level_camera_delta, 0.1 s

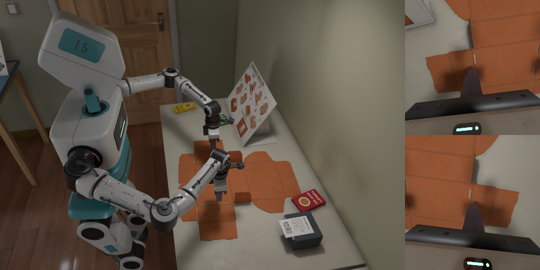R 48 1089 801, 1 100 5, 5 5 -100, 0. L 30 1089 1073, 1 100 -6, 7 -6 -100, 0. Base. Camera 1156, -1 67 74, 100 2 0

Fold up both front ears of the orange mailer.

R458513467498502501500 L454514528502498502500
